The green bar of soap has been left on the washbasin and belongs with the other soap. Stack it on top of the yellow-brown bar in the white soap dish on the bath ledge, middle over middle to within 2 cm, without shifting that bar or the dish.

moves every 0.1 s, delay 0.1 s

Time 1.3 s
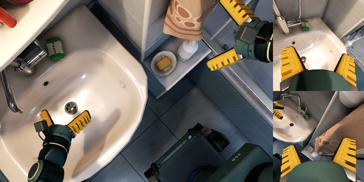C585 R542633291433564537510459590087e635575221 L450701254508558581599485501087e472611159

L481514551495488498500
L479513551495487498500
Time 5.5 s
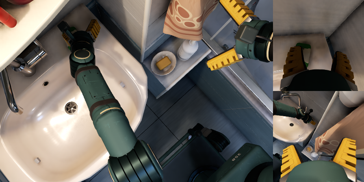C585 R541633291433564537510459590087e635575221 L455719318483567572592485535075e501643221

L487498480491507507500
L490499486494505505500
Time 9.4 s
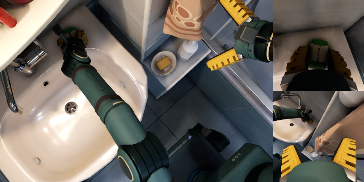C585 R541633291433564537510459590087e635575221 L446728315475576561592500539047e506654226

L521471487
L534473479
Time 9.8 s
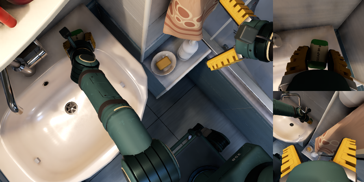C585 R541633291433564537510459590087e635575221 L456717308474575561592500539047e509635223

L551494473
L552495473500501500500
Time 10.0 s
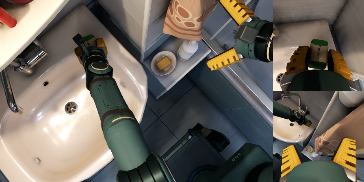C585 R542633291433564537510459590087e635575221 L467715303474575561592500539047e507624217

L553496475500502500500
L553497477500502500500
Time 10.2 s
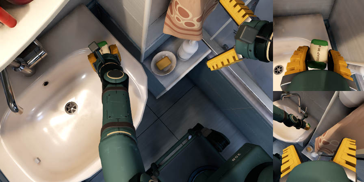C585 R541633291433564537510459590087e635575221 L478714297474575561592500539047e501618210

L554499479499503499500
L554501480499503499500
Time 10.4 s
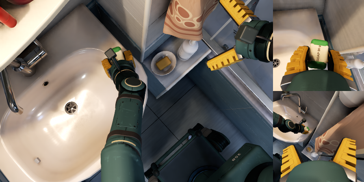C585 R541633291433564537510459590087e635575221 L490714292475575562593500537047e498615206

L553505482500503500500
L554508484500503500500e510499507
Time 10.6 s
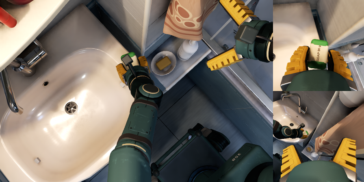C585 R541633291433564537510459590087e635575221 L501714288477575562594500535047e499613205

L553513486499504499500e512504512
L552518488499505499500e512510516
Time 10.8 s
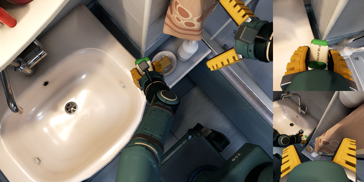C585 R541633291433564537510459590087e635575221 L512716285479575562595500532047e500613206

L548528491500506499500e510521521
L542537494500506500500e508531524
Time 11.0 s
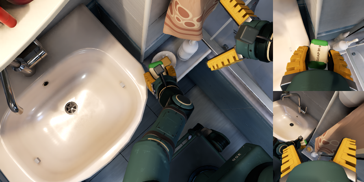C585 R542633291433564537510459590087e635575221 L523720283481576563596500529047e503615209

L530545498500506500500e503540524
L521552500500507500500
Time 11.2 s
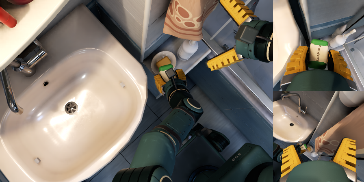C585 R542633291433564537510459590087e635575221 L531729282484576563597500525047e505621214

L510555502500508500500
L502557503500508499500
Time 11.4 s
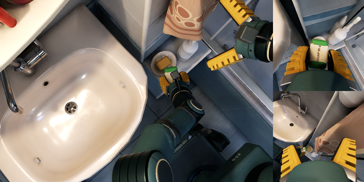C585 R542633291433564537510459590087e635575221 L535740282487576564598500519047e505630219

L497558504500508500500
L495554505501507500500e493551505
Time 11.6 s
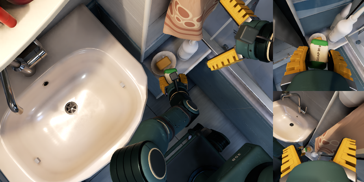C585 R542633291433564537510459590087e635575221 L535752283491576565599500514047e503642222

L495547506501505500500e498544504
L495537507
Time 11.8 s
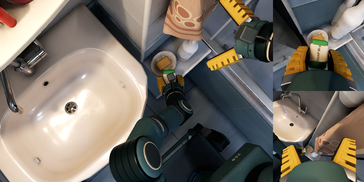C585 R541633291433564537510459590087e635575221 L535764284494575565600500509047e502653223

L496525505
L498515503
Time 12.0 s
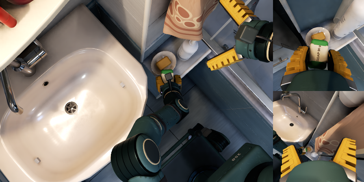C585 R541633291433564537510459590087e635575221 L534771285495575566600500508047e502661224

L499507502
L499504501
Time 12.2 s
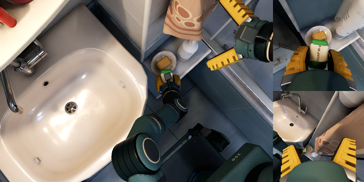C585 R541633291433564537510459590087e635575221 L534773286495575566600500508047e502665224

hold
hold
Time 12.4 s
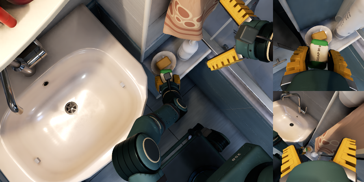C585 R541633291433564537510459590087e635575221 L533774286495575566600500508047e502666224

hold
L500500509
L499501519
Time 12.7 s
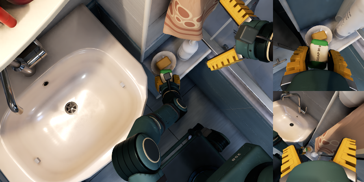C585 R541633291433564537510459590087e635575221 L533774286495575566600500508047e502666224

L498503526
L498504526
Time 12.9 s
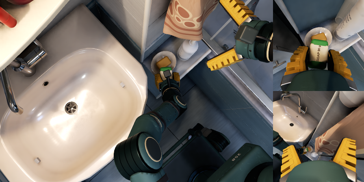C585 R541633291433564537510459590087e635575221 L533774290495575566600500508047e504666225

L498505524
L498506522500499500500
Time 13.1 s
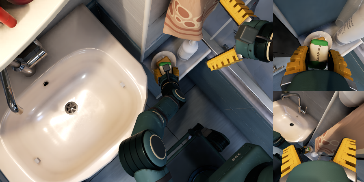C585 R541633291433564537510459590087e635575221 L533775296495575566600500508047e507668226

L499507518
L500509513
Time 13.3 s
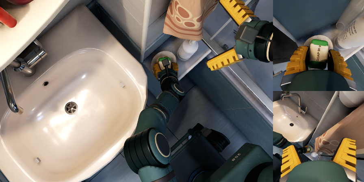C585 R541633291433564537510459590087e635575221 L532777300495575565600500509047e510670227

L499510509
L499509506
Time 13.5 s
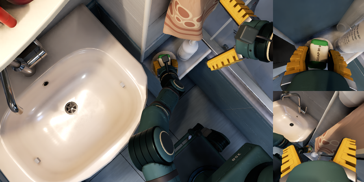C585 R542633291433564537510459590087e635575221 L532778303494575565600500509047e512673228

L499507503
L500505500
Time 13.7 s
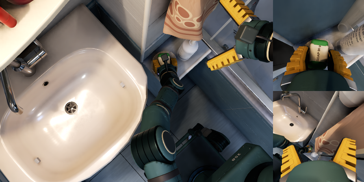C585 R541633291433564537510459590087e635575221 L532781305494575565600500509047e513675228

L500503500
hold
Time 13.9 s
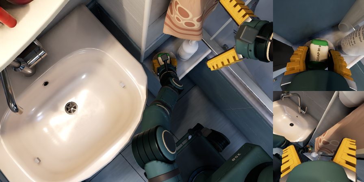C585 R542633291433564537510459590087e635575221 L532782305494575566600500509047e513676228

hold
L500501500500500500515
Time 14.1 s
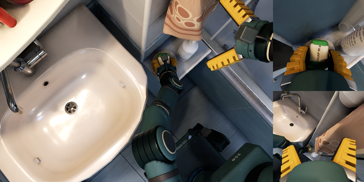C585 R541633291433564537510459590087e635575221 L532782305495575565600500509047e513677228

hold
hold
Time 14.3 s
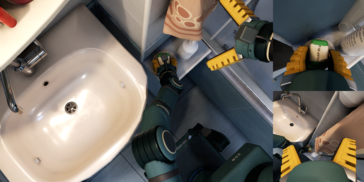C585 R541633291433564537510459590087e635575221 L532782305495576565600499509047e513677228

hold
hold
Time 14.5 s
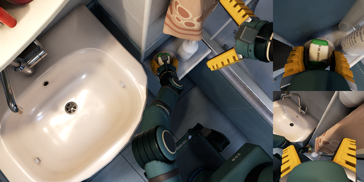C585 R541633291433564537510459590087e635575221 L532782305495576565600499509063e513677228

hold
L501499500
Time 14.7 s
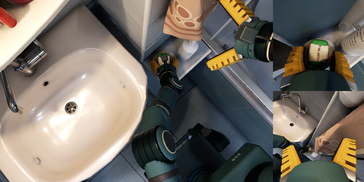C585 R541633291433564537510459590087e635575221 L532782305495576565600500509063e513677228

L501494497
L502488492e496486501
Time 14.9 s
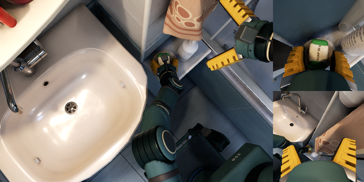C585 R541633291433564537510459590087e635575221 L532782305495575565600500509063e513677228

L503481487e493476500
L506476483500500500520
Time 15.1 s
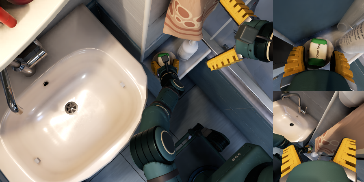C585 R541633291433564537510459590087e635575221 L532779303495575565600500509063e512674228

L509469477
L511465473
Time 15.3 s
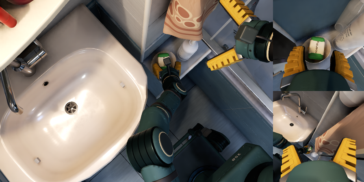C585 R541633291433564537510459590087e635575221 L534773299495575566600500509065e510668228

L513463472
L514464473
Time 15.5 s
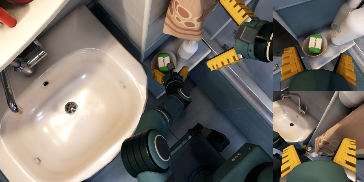C585 R541633291433564537510459590087e635575221 L536765293495575566600500509083e508660227

L512472478e499470496
L508482486
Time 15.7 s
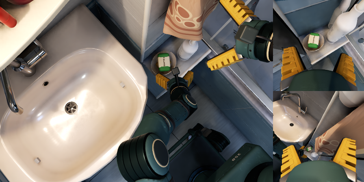C585 R541633291433564537510459590087e635575221 L539758287495575566600500509084e506652225

L504491493
hold
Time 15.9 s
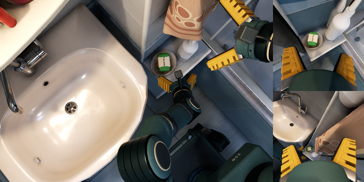C585 R542633291433564537510459590087e635575221 L541755285495575565600500509084e506648225

L500500500
L500500500
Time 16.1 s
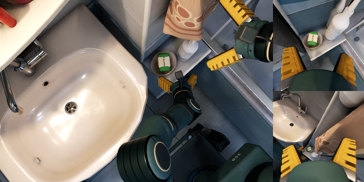C585 R541633291433564537510459590087e635575221 L541755284495575565600500509084e506647225

hold
hold
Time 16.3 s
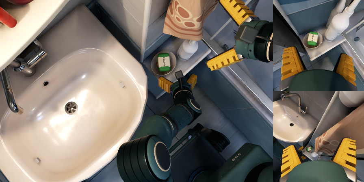C585 R542633291433564537510459590087e635575221 L541755284495575565600500509084e506647225

hold
hold
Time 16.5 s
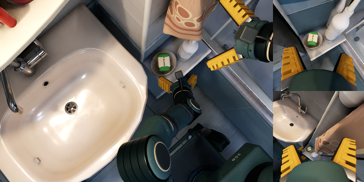C585 R541633291433564537510459590087e635575221 L541755284495575565600500509084e506647225

hold
hold
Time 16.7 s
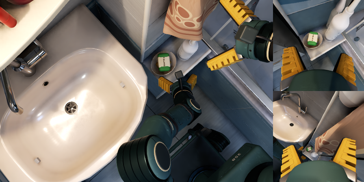C585 R541633291433564537510459590087e635575221 L541755284495575565600500509084e506647225

done
